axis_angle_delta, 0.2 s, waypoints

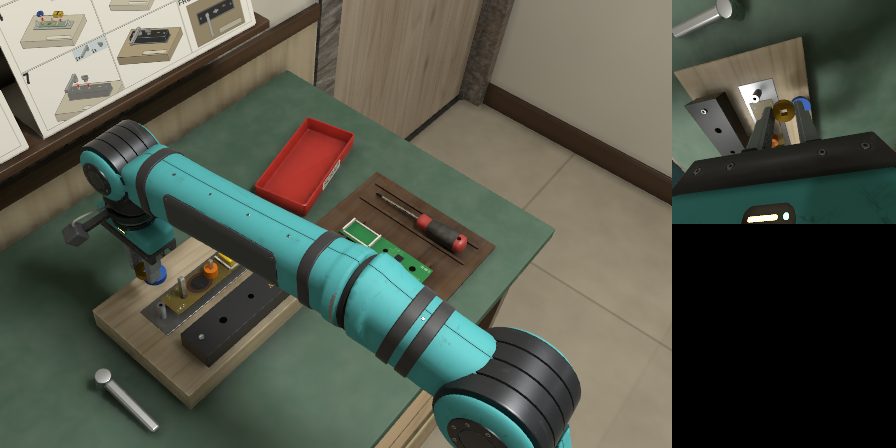R 860 107 122, 0 0 -100, 100 7 0, 29. Base. Camera 250 427 992, 41 -52 -75, -72 -69 8

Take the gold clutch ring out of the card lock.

position: 2.3 1.8 -6.1; rotation: -0.62 0.25 0.75 0.4; gripper: 0.0
base: 0.0 0.0 0.0
